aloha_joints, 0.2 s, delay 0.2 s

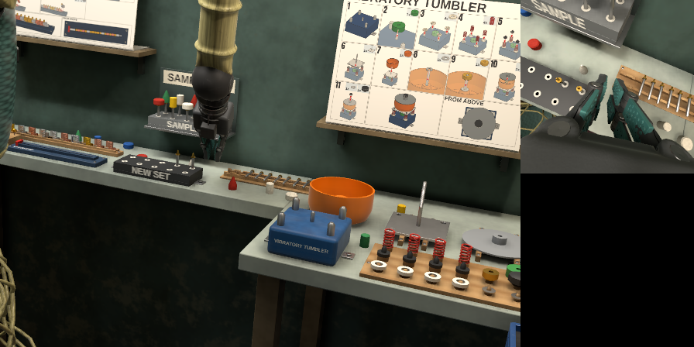R joints 131 9 14 126 -48 20 -1, 636 -32 84, 30 52 -80, 79 -61 -10, 13. Torso joints 714. Camera -31 -1448 520, 47 83 -30, 88 -47 8
[2.284, 0.149, 0.252, 2.198, -0.842, 0.350, -0.019, 0.11, 0.714]

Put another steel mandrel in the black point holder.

[2.238, 0.116, 0.375, 1.971, -0.807, -0.142, 0.090, 0.11, 0.714]
